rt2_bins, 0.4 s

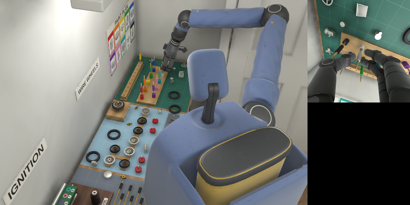R 871 -322 84, 28 19 -94, -87 46 -16, 17, tips 0 -19 176, 15 25 178, -15 16 178. Base. Camera -551 519 1249, 66 -36 -66, -47 -88 1

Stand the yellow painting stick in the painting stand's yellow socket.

0 130 128 156 128 128 128 219 128 126 128 128 125 128 128 129 128 128 128 128
